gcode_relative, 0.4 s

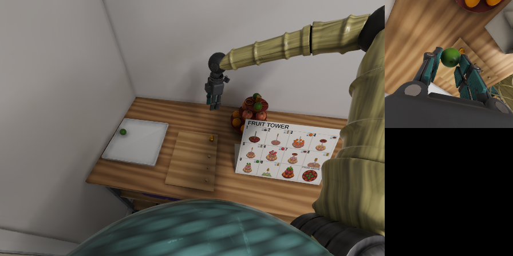R 750 -270 238, 0 1 -100, -100 -7 0, 38. Base. Head -13 50. Camera 126 -18 821, 63 -14 -76, -22 -98 0

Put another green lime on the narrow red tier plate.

G91 G1 X3.3 Y-105.9 Z29.3 A-0.2 B-0.1 C-13.3 S34.4
